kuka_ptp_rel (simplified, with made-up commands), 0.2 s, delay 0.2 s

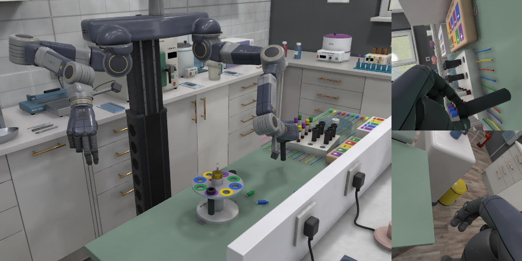R joints 106 101 -94 119 73 -52 45, 379 -440 246, 0 0 -100, 92 -39 0, 45, tips 15 17 124, 24 77 125, 7 77 126, -10 40 66, -21 39 60. L joints 16 83 -124 63 70 -113 89, 455 294 113, -66 45 -60, -55 -84 -3, 12, tips 16 -27 124, 15 -63 126, 6 -45 63, -10 -42 56, -22 -42 51. Torso joints 701. Base. Camera 1278 -729 677, -75 54 -38, 59 80 -2

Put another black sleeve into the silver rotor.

R: PTP_REL {A1 0.04, A2 0.00, A3 0.00, A4 0.07, A5 -0.04, A6 0.00, A7 0.04}
R: GRIP(45.7)
L: PTP_REL {A1 -3.21, A2 -2.29, A3 -1.03, A4 -5.73, A5 -0.35, A6 -0.73, A7 -4.26}
L: GRIP(0.0)
